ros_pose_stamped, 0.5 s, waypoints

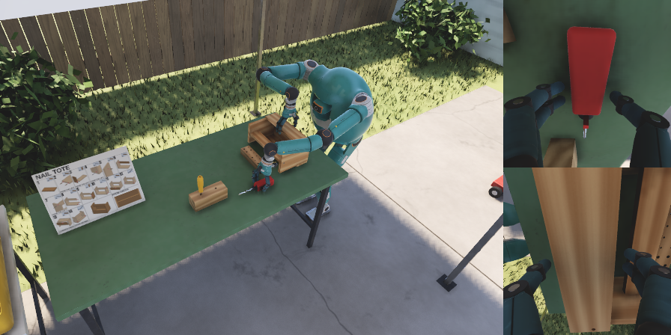R 403 7 164, 0 0 -100, 100 3 0, 108, tips 0 -63 146, 12 62 147, -12 62 147. L 721 214 30, 20 0 -98, -1 100 0, 66, tips 0 43 146, 12 -41 146, -12 -40 147. Base. Camera 1506 1246 1359, -42 -60 -68, -84 53 5
right_pose: {position: {x: 0.4032, y: 0.0066, z: 0.1641}, orientation: {x: 0.696, y: 0.719, z: -0.001, w: 0.002}}
right_gripper: {position: 0.1079}
right_thumb: {thumb_x: 0.0000, thumb_y: -0.0634, thumb_z: 0.1458}
right_index: {index_x: 0.0115, index_y: 0.0616, index_z: 0.1466}
right_middle: {middle_x: -0.0115, middle_y: 0.0617, middle_z: 0.1466}
left_pose: {position: {x: 0.7206, y: 0.2144, z: 0.0296}, orientation: {x: -0.003, y: 0.995, z: 0.000, w: 0.100}}
left_gripper: {position: 0.0661}
left_thumb: {thumb_x: 0.0000, thumb_y: 0.0425, thumb_z: 0.1455}
left_index: {index_x: 0.0115, index_y: -0.0408, index_z: 0.1464}
left_middle: {middle_x: -0.0115, middle_y: -0.0405, middle_z: 0.1466}
base: {forward: 0.0000, left: 0.0000, turn_left: 0.000}

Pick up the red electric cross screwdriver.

right_pose: {position: {x: 0.4031, y: 0.0067, z: 0.1641}, orientation: {x: 0.695, y: 0.719, z: -0.001, w: 0.002}}
right_gripper: {position: 0.1083}
right_thumb: {thumb_x: 0.0000, thumb_y: -0.0633, thumb_z: 0.1459}
right_index: {index_x: 0.0115, index_y: 0.0620, index_z: 0.1465}
right_middle: {middle_x: -0.0115, middle_y: 0.0622, middle_z: 0.1465}
left_pose: {position: {x: 0.7208, y: 0.2144, z: 0.0245}, orientation: {x: -0.002, y: 0.995, z: 0.000, w: 0.101}}
left_gripper: {position: 0.0499}
left_thumb: {thumb_x: 0.0000, thumb_y: 0.0325, thumb_z: 0.1455}
left_index: {index_x: 0.0115, index_y: -0.0308, index_z: 0.1464}
left_middle: {middle_x: -0.0115, middle_y: -0.0305, middle_z: 0.1465}
base: {forward: -0.0001, left: 0.0003, turn_left: 0.000}
